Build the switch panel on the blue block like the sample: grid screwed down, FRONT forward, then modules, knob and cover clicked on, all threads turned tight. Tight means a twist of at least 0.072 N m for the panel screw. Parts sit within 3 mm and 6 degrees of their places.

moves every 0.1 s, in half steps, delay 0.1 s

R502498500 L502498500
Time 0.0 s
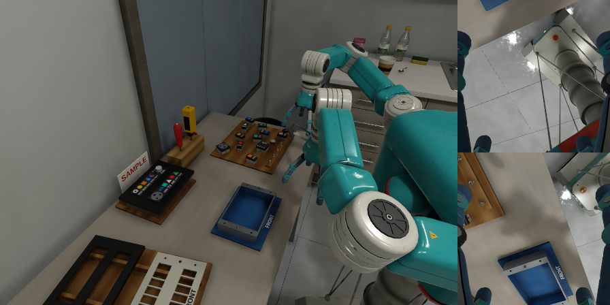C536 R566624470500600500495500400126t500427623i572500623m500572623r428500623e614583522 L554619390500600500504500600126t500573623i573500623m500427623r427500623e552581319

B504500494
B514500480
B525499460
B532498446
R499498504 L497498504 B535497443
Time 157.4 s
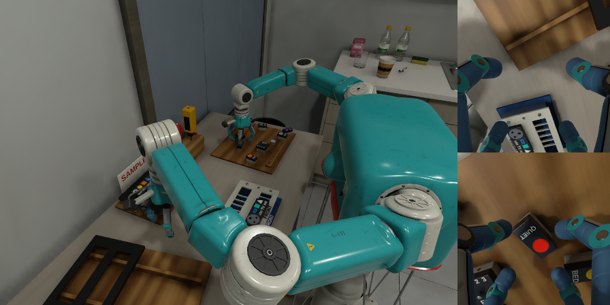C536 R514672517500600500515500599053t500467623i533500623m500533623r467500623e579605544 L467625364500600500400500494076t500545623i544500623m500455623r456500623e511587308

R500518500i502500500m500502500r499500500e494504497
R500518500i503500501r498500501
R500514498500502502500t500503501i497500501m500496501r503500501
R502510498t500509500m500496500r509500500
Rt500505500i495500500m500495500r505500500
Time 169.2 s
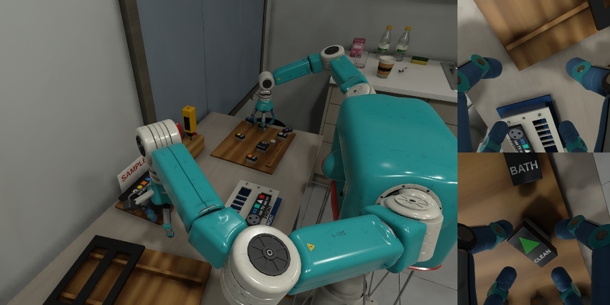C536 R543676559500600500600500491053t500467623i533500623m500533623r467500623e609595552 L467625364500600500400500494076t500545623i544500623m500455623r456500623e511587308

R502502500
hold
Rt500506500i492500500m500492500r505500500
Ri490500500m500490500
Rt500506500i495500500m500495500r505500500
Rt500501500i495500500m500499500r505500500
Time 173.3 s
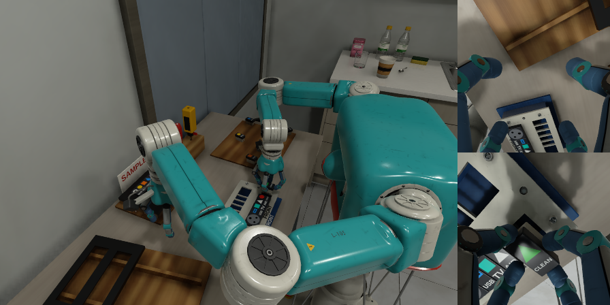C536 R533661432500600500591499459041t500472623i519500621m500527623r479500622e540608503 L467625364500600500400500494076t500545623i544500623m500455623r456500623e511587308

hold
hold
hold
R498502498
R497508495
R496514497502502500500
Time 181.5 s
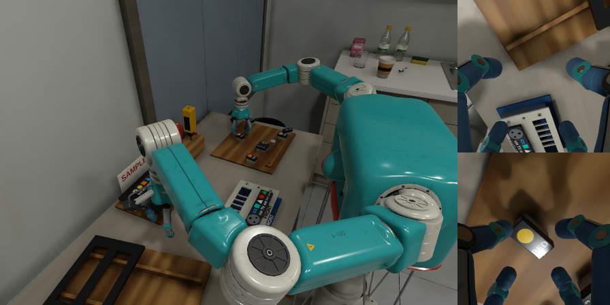C536 R514673535500600500574500433052t500467623i533500623m500533623r467500624e584605546 L467625364500600500400500494076t500545623i544500623m500455623r456500623e511587308

R500524500500498500500
hold
R500502500
hold
Rt500506500i495500500m500495500r506500500
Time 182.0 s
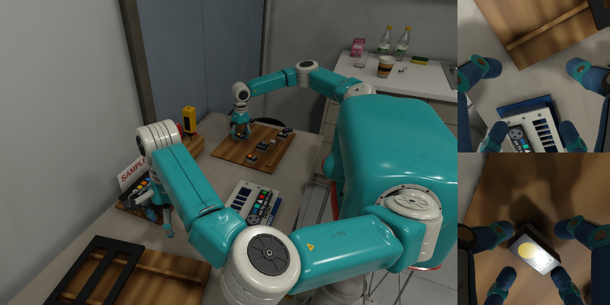C536 R514677536500600500575500434051t500468623i533500623m500532623r467500624e583607546 L467625364500600500400500494076t500545623i544500623m500455623r456500623e511587308

hold
Rt500506500i495500500m500495500r506500500
Rt500506500i494500500m500495500r506500500
Rt500500499i495500500m500499500r505500500
Rt500503498i497500498m500495498r504500498
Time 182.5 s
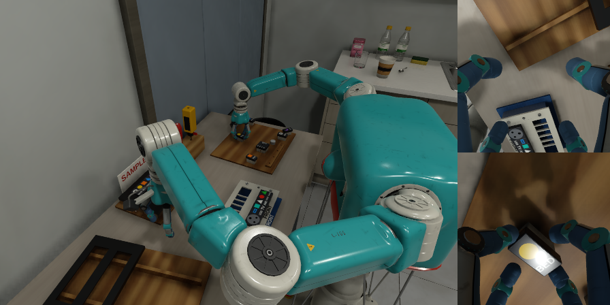C536 R514677536500600500575500434042t500473624i525500623m500529624r475500624e583607546 L467625364500600500400500494076t500545623i544500623m500455623r456500623e511587308

Rt500505498i496500498m500492497r505500498
hold
R502488498
R502470498
R501456482t500506498
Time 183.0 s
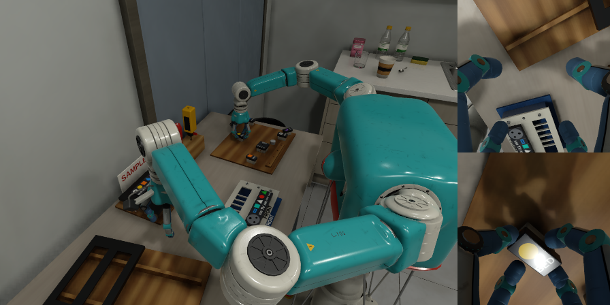C536 R514675536500600500575500434041t500473623i522500622m500528623r480500622e583606546 L467625364500600500400500494076t500545623i544500623m500455623r456500623e511587308

R500450453500496500500
R498460427500494500500
R496474406500494500500e470490487
R495486398500492500500
R494488393500492500500
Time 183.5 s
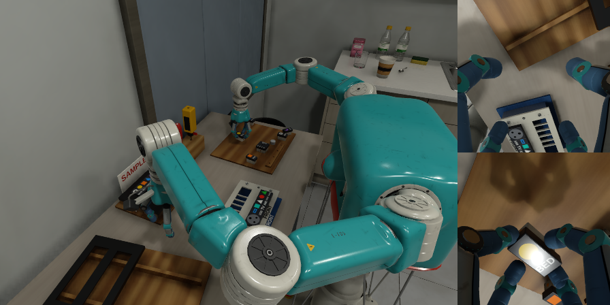C536 R513667519500600500577500437041t500474623i522500622m500528623r480500622e580603545 L467625364500600500400500494076t500545623i544500623m500455623r456500623e511587308

R495490396500494500500
R493490395500492500500
R494490393500492500500
R494490393500492500500
R495490396502492500500
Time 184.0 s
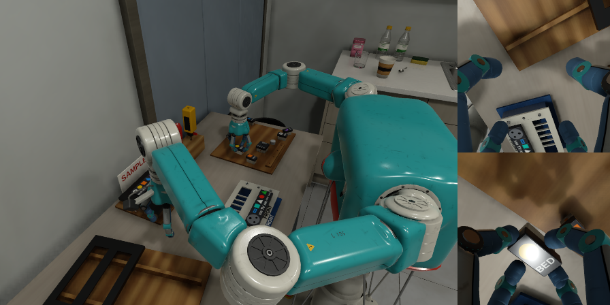C536 R510665488500600500582500443041t500474623i522500622m500528623r480500622e563606535 L467625364500600500400500494076t500545623i544500623m500455623r456500623e511587308

R495490396500492500500
R496490394500492500500
R496490394500494500500
R494488393500494500500
R493490397500492500500
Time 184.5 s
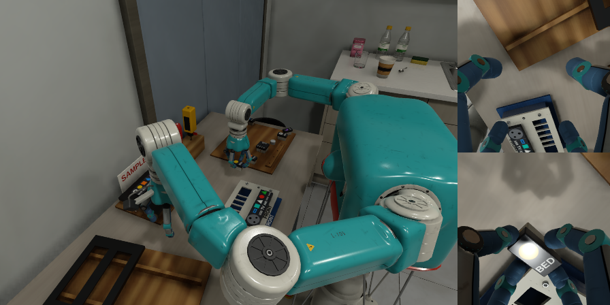C536 R508663459500600500586500448041t500474623i522500622m500528623r480500622e548607518 L467625364500600500400500494076t500545623i544500623m500455623r456500623e511587308

R495490396500492502500
R495490396500492502500
R495490396500492500500
R495490396500494500500
R495490398500494500500
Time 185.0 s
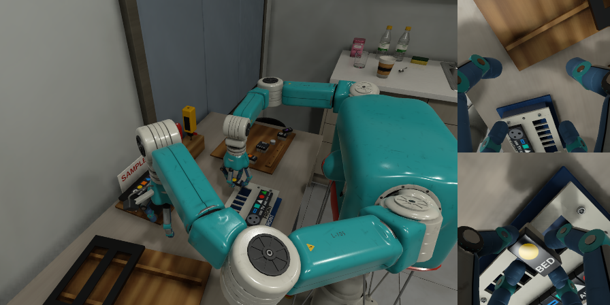C536 R506661434500600500589500454041t500474623i522500622m500528623r480500622e539607500 L467625364500600500400500494076t500545623i544500623m500455623r456500623e511587308

R494490404500494502500
R497494422500494502500
R499498447
R499502471500498500500
R500504490
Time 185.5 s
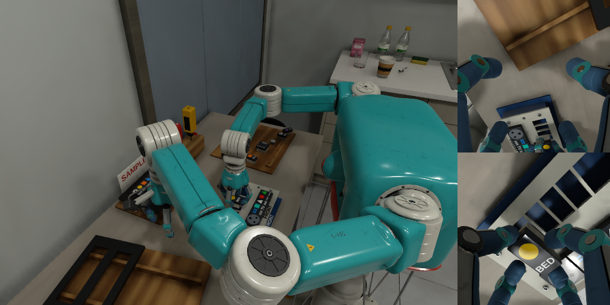C536 R504661413500600500591500458041t500474623i522500622m500528623r480500622e534606478 L467625364500600500400500494076t500545623i544500623m500455623r456500623e511587308

R502506498
R502506500
R502504500
hold
hold
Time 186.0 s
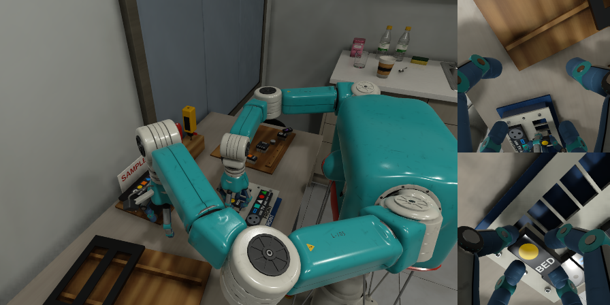C536 R504662413500600500591500458041t500474623i522500622m500528623r480500622e534607478 L467625364500600500400500494076t500545623i544500623m500455623r456500623e511587308

hold
R498502500
R494508497
R494514497
R498518498
R502518498
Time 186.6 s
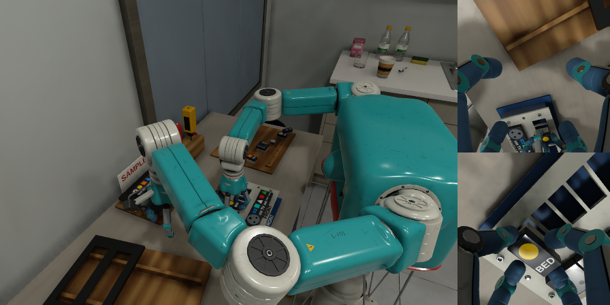C536 R503666413500600500591500458041t500474623i522500622m500528623r480500622e534609477 L467625364500600500400500494076t500545623i544500623m500455623r456500623e511587308

R502516500
hold
hold
hold
R502502500t500511496i491500496m500484494r509500496
R502504500t500512496i488500495m500483494r512500495
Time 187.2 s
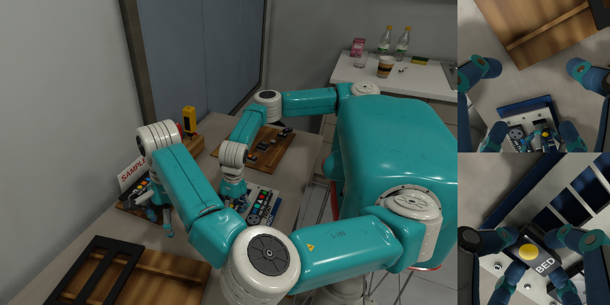C536 R503668413500600500591500458040t500474623i520500621m500528623r482500621e534610477 L467625364500600500400500494076t500545623i544500623m500455623r456500623e511587308

Rt500504499i498500499m500494499r502500499
Rt500499500i505500502m500501500r494500502
Rt500497500i507500502m500503500r493500502
Rt500496500i507500501m500504500r493500501
Rt500496500i506500501m500504500r494500501
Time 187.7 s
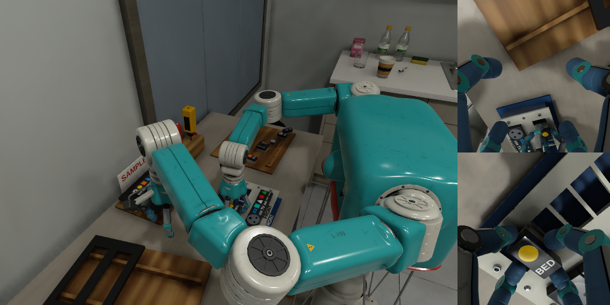C536 R503669413500600500591500458046t500471623i523500622m500530623r479500621e534610477 L467625364500600500400500494076t500545623i544500623m500455623r456500623e511587308

Rt500498500i505500501m500502500r492500501
Ri505500501m500499500r493500501
Ri504500501m500499500r494500501
R500486498i503500501
R502476498
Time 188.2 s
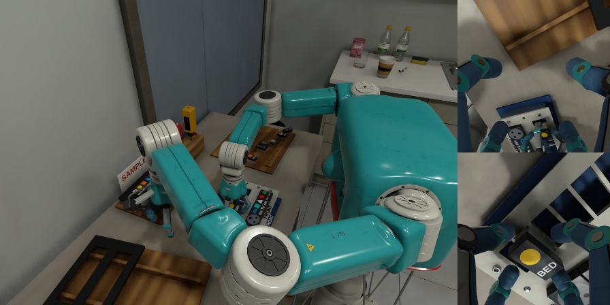C536 R503668413500600500591500458049t500469623i530500623m500532623r470500623e534610476 L467625364500600500400500494076t500545623i544500623m500455623r456500623e511587308

R504472501
R504476503i501500500
R502484500
hold
hold
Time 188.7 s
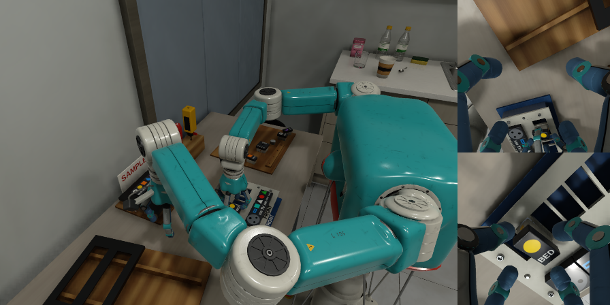C536 R503664413500600500591500458049t500469623i531500623m500532623r470500623e534607477 L467625364500600500400500494076t500545623i544500623m500455623r456500623e511587308

Rt500504500i496500500m500496500r504500500
Rt500512500i488500500m500488500r511500500
Rt500512500i488500500m500488500r511500500
Rt500504500i494500500m500494500r506500500
Rt500510496i485500494m500485494r515500494
Rt500503500i497500500m500497500r503500500
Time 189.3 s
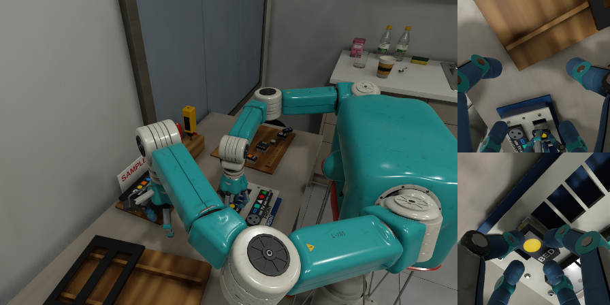C536 R503664413500600500591500458028t500480623i520500623m500521623r480500623e534607477 L467625364500600500400500494076t500545623i544500623m500455623r456500623e511587308

Rt500508497i489500495m500489495r510500495
Rt500515491i478500486m500479487r521500487
R502498500t500501499i497500499m500498499r502500499
R502508500t500493504i510500506m500509506r491500506
R502520500i511500506
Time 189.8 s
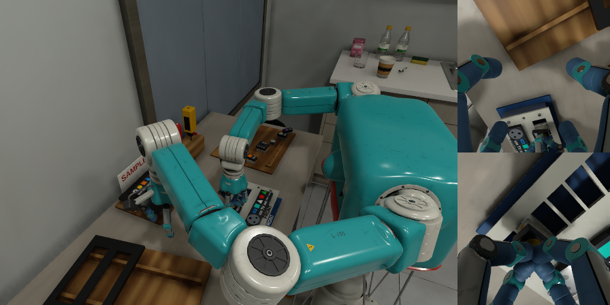C536 R503664413500600500591500458006t500489619i508500618m500509618r492500618e534608477 L467625364500600500400500494076t500545623i544500623m500455623r456500623e511587308

R502528500t500495503r493500504
R502532500m500504502
R500532500t500497502m500505502
R502536502t500497502m500506503
R502530500m500506503
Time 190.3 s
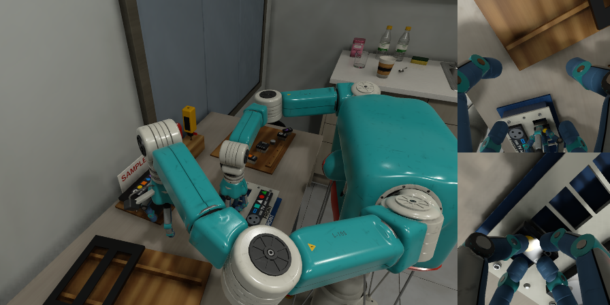C536 R503669413499600500591501458015t500486622i517500623m500514621r483500623e534610477 L468625364500600500400500494076t500545623i544500623m500455623r456500623e511587308

R502528500t500490503i505500500m500511503r496500500
R502514500t500489503m500512504
R504498503t500487503m500514504r496500500
R506478513t500476503i511500500m500525504r489500500
R509466530t500474501i513500500m500529502r487500500
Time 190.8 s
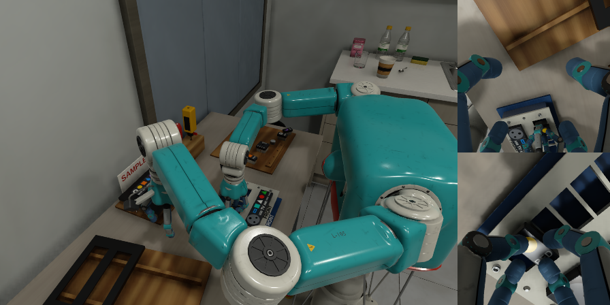C536 R503668413500600500591500458030t500477623i521500623m500521623r479500623e534609478 L467625364500600500400500494076t500545623i544500623m500455623r456500623e511587308

R516474560500504500500t500489500m500514500
R524492587500506500500t500501499i506500500m500500499
R528502600500506500500t500507500m500494499
R528504600500506500500m500494499
R528504600500506500500
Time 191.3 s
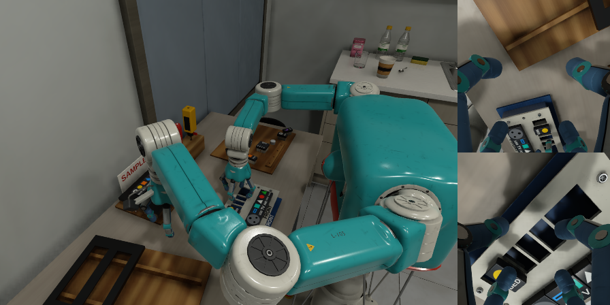C536 R508665430500600500589500455059t500464623i533500623m500537623r467500623e537608495 L467625364500600500400500494076t500545623i544500623m500455623r456500623e511587308

R526504600500504498500
R525504602500504498500m500499500
R526504598500506500500
R528504598500506500500
R528504598500506500500
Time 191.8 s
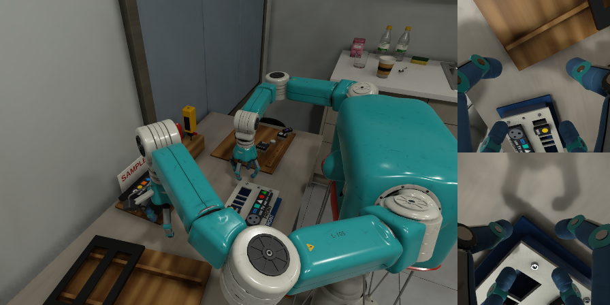C536 R516667460500600500587500450054t500467623i533500623m500534623r467500623e553608524 L467625364500600500400500494076t500545623i544500623m500455623r456500623e511587308

R528504600500506500500
R526504600500506500500
R524504595500504498500
R524506585500504498500
R516510560500504500500
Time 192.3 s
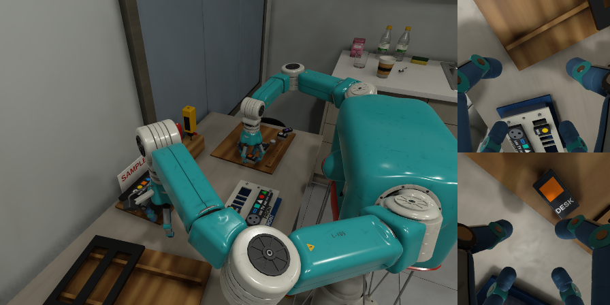C536 R523669486500600500584500446053t500467623i533500623m500533623r467500623e571606540 L467625364500600500400500494076t500545623i544500623m500455623r456500623e511587308

R510512536
R506506515
hold
hold
hold
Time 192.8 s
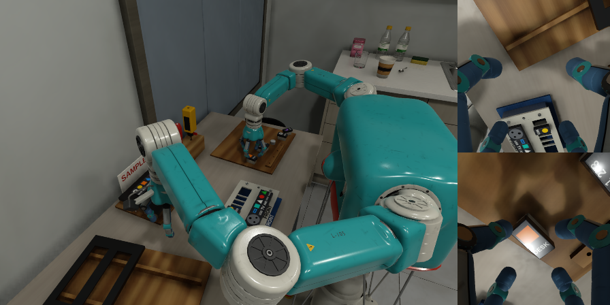C536 R525671493500600500584500445053t500467623i533500623m500533623r467500623e575606542 L467625364500600500400500494076t500545623i544500623m500455623r456500623e511587308

hold
R500510500500506500500t500501500i499500500r501500500
R498522500500508500500m500499500
R500528500500506500500
R500524500
R502514498
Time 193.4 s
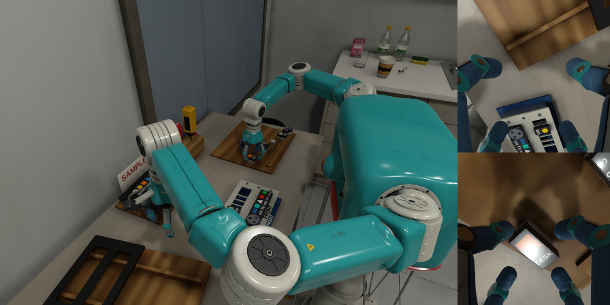C536 R524676493500600500581500442052t500468623i533500623m500533623r468500623e574608542 L467625364500600500400500494076t500545623i544500623m500455623r456500623e511587308

hold
hold
Rt500505500i496500500m500496500r504500500
Ri490500500m500490500r505500500
Rt500505500i495500500m500496500r505500500
Rt500506500i495500500m500495500r505500500
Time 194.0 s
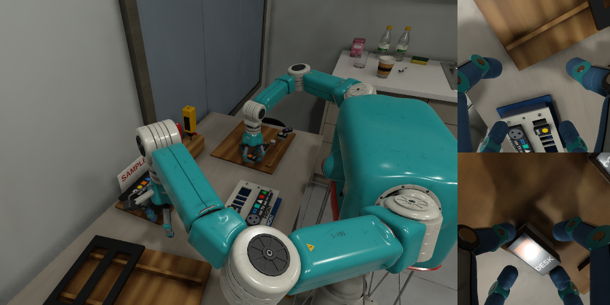C536 R524677493500600500581500442043t500471623i527500623m500528623r471500623e574609542 L467625364500600500400500494076t500545623i544500623m500455623r456500623e511587308

Rt500501500i496500500m500501500r505500500
Rt500503499i496500499m500495499r503500499
R502494500t500504498i495500498m500492497r504500498
R500480500
R499464494t500506498i496500499m500491498r504500499
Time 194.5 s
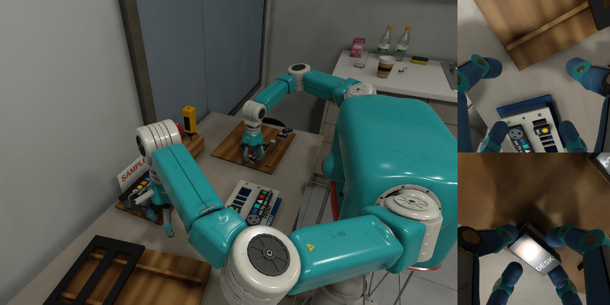C536 R524677493500600500581500442041t500473623i521500622m500527623r477500622e574608542 L467625364500600500400500494076t500545623i544500623m500455623r456500623e511587308

R495454469500498500500m500492498
R490450441500496500500e458482475
R481462418500494500500e436490457
R479478405500492500500
R479486397500492500500
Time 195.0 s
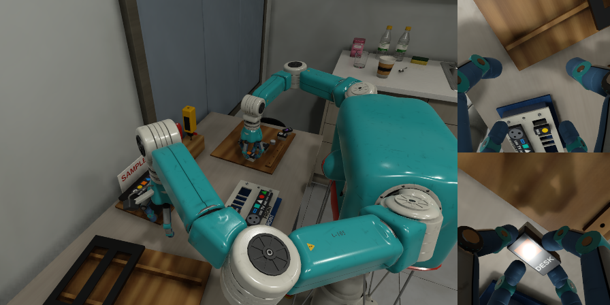C536 R521667482500600500583500444041t500473623i519500621m500527623r480500621e566605537 L467625364500600500400500494076t500545623i544500623m500455623r456500623e511587308

R479484397500492500500
R479486397500492500500
R479486399500492500500
R477486397500492502500
R479486397500494502500
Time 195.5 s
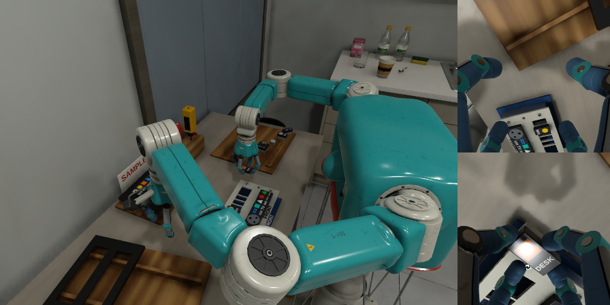C536 R515664454501600500587499451041t500473623i519500621m500527623r480500621e548607518 L467625364500600500400500494076t500545623i544500623m500455623r456500623e511587308

R479486397500492500500
R479486399500492500500
R479486405500492502500
R482488414500494502500
R488492437500496500500
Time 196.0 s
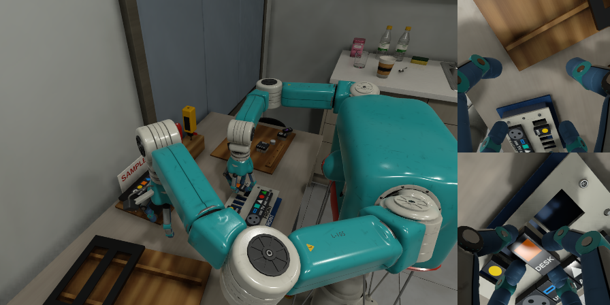C536 R508661427500600500590500457041t500473623i519500621m500527623r480500621e536606493 L467625364500600500400500494076t500545623i544500623m500455623r456500623e511587308

R494498463
R497504483500498502500
R499506496
R502506500
R502506500
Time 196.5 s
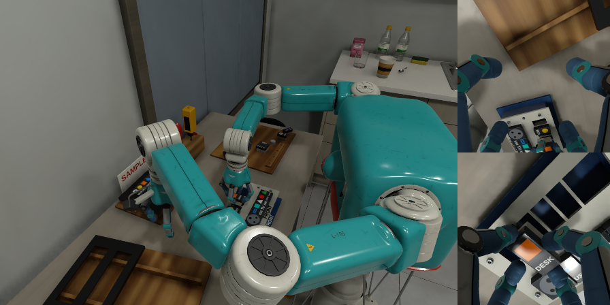C536 R506662418500600500591500459041t500473623i519500621m500527623r480500621e535606483 L467625364500600500400500494076t500545623i544500623m500455623r456500623e511587308

hold
hold
hold
R500504500
R500510498
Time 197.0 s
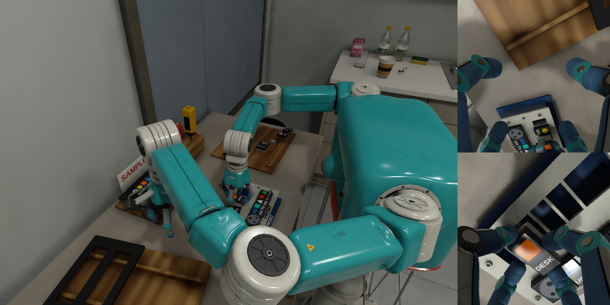C536 R506663418500600500591500459041t500473623i519500621m500527623r480500621e535607483 L467625364500600500400500494076t500545623i544500623m500455623r456500623e511587308

R500514498
R502516498
R502516500
R502512500
R502506500
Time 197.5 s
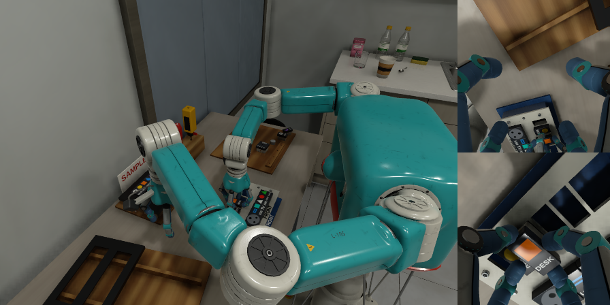C536 R506668418500600500591500459041t500473623i519500621m500527623r480500621e535609483 L467625364500600500400500494076t500545623i544500623m500455623r456500623e511587308

hold
hold
R502502498t500511496i492500496m500484494r507500497
R502504498i490500496r509500496
R502504500t500504499i498500499m500495499r502500499
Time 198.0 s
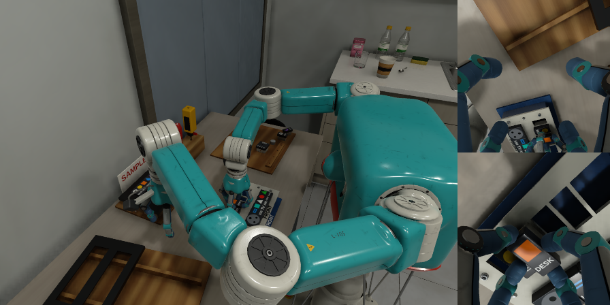C536 R506668418500600500591500459040t500473623i517500621m500527623r483500620e535610483 L467625364500600500400500494076t500545623i544500623m500455623r456500623e511587308

R502502500t500499500i503500501m500501500r495500501
Rt500497500i504500501m500503500r494500502
Rt500496500i505500501m500504500r493500502
Rt500496500i505500500m500504500r494500501
Rt500498500i504500500r494500501
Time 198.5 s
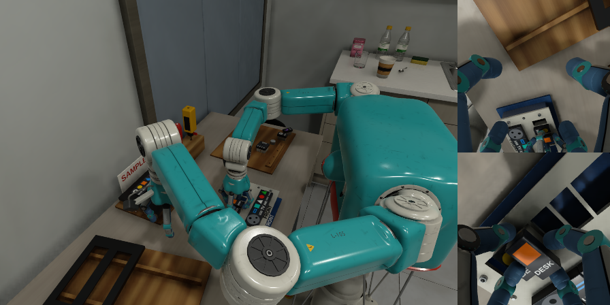C536 R506669418500600500591500459049t500469623i522500621m500531623r479500621e535610483 L467625364500600500400500494076t500545623i544500623m500455623r456500623e511587308

Rm500501500
R502496500r495500501
R502488500
R502478498
R502472500i504500501r497500501
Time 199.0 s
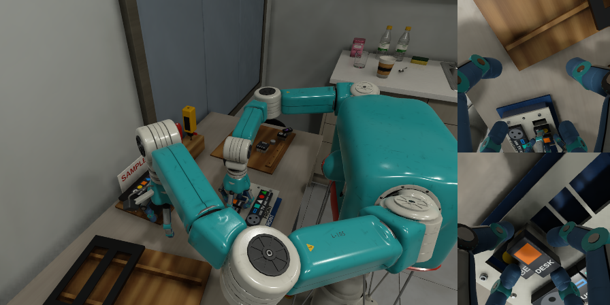C536 R506667418500600500591500459050t500468623i524500621m500532623r473500622e535609483 L467625364500600500400500494076t500545623i544500623m500455623r456500623e511587308

R502474502i506500501r497500501
R502484502r497500501
Ri504500501
Rt500501500m500499500r498500500
Rt500509500i493500501m500492500r508500500
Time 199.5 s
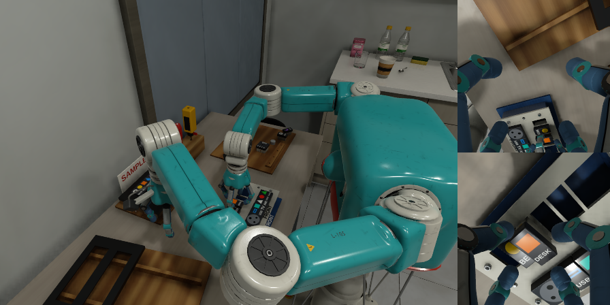C536 R506664418500600500591500459050t500468623i530500623m500532623r470500623e535607483 L467625364500600500400500494076t500545623i544500623m500455623r456500623e511587308

Rt500512500i489500500m500488500r512500500
Rt500512500i488500500m500488500r512500500
Rt500505498i493500498m500493498r507500498
Rt500516492i477500488m500477488r522500488
Rt500504498i495500498m500495498r505500498
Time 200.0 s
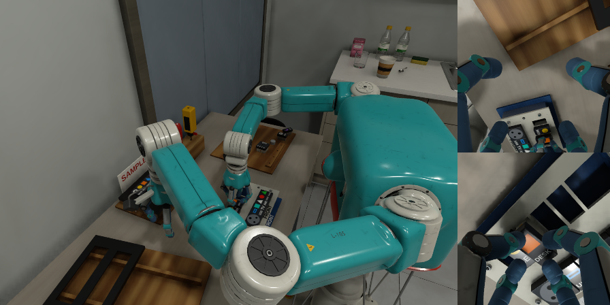C536 R506664418500600500591500459024t500482622i518500622m500519622r482500622e535607483 L467625364500600500400500494076t500545623i544500623m500455623r456500623e511587308

Rt500511495i485500492m500485492r515500492
Rt500494505i509500506m500508506r491500506
R502502500t500501500i497500500m500497500r503500500
R502514500t500493504i509500505m500508505r490500505
R502524498r493500503
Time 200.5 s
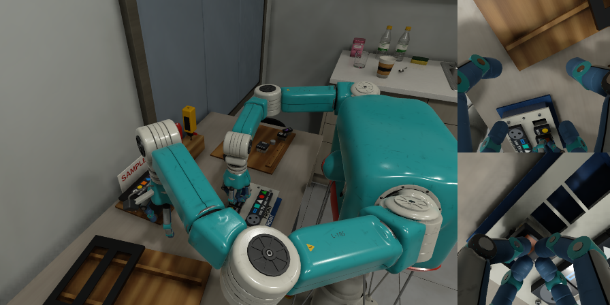C536 R506665418500600500591500459010t500487621i510500620m500511620r490500620e535608483 L467625364500600500400500494076t500545623i544500623m500455623r456500623e511587308

R500526498i507500503
R502530500498500500500t500496501i506500502m500506502
R502532500t500496502i503500501m500507503
R502534500494500501500i501500500m500509504
R502532502489500504500t500496502m500510505
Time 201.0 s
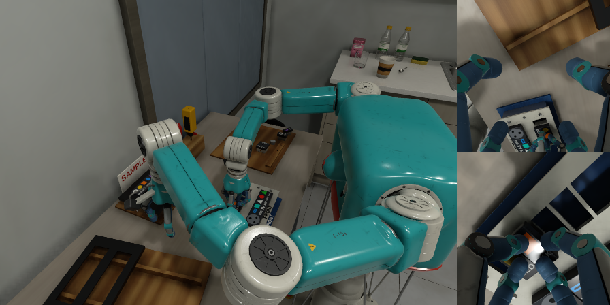C536 R506669418498600498591501459014t500486622i518500623m500513621r484500622e535610484 L468624364500600500400500494076t500545623i544500623m500455623r456500623e511587308

R502530502487500504500t500494503m500510505
Rm500510505r498500502
R502520500t500488504i504500500m500516505r493500502
R502504500t500486504m500517505r492500502
R503488509t500479504i509500501m500525505r486500502
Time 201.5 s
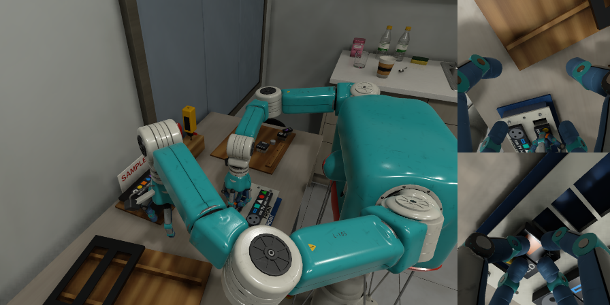C536 R506669418495600492591501459015t500485621i519500623m500514621r483500622e536612488 L467625364500600500400500494076t500545623i544500623m500455623r456500623e511587308

R506470523t500472501i514500500m500532502r482500500
R510468550500502498500t500486499i512500500m500528499r489500499
R513480581502506498500t500499499m500505499
R515496602502506498500t500506500m500492499r499500500
R517502606500506498500m500488499
